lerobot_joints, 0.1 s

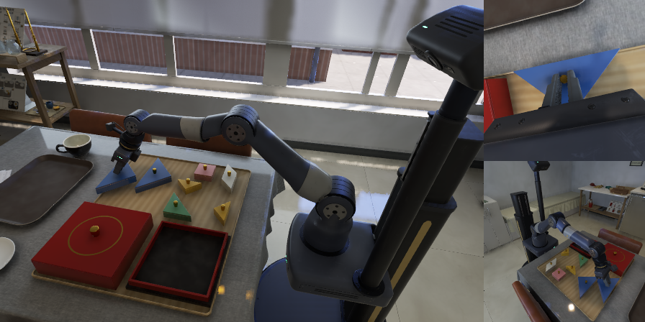R joints 5 62 32 5 58 -10, 805 -47 831, 47 3 -88, 6 -100 0, 13. Torso joints 327. Base. Camera 246 721 1496, 12 -80 -58, -98 -18 4
{"j1.pos": 4.9, "j2.pos": 61.8, "j3.pos": 32.0, "j4.pos": 4.9, "j5.pos": 58.2, "j6.pos": -10.1, "grip.pos": 12, "t1.pos": 326.9, "forward.pos": 0.0, "left.pos": 0.0, "turn_left.pos": 0.0}

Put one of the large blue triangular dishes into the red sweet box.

{"j1.pos": 4.2, "j2.pos": 58.5, "j3.pos": 31.2, "j4.pos": 4.3, "j5.pos": 62.1, "j6.pos": -8.9, "grip.pos": 0, "t1.pos": 327.1, "forward.pos": 0.1, "left.pos": 0.0, "turn_left.pos": 0.0}
